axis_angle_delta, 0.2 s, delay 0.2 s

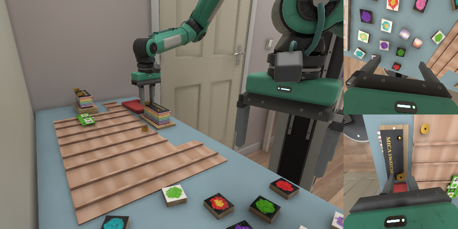R 322 -481 72, 0 -1 -100, 100 -7 0, 35. L 496 66 138, 0 0 -100, 0 -100 0, 110. Base. Camera 816 143 304, -67 -66 -34, -70 71 0

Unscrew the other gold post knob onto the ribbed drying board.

right position: 0.0 0.0 0.0; rotation: 0.00 0.00 -1.00 23.2
left position: 0.0 0.0 0.0; rotation: -0.63 -0.77 0.02 0.1
base: 0.0 0.0 0.0
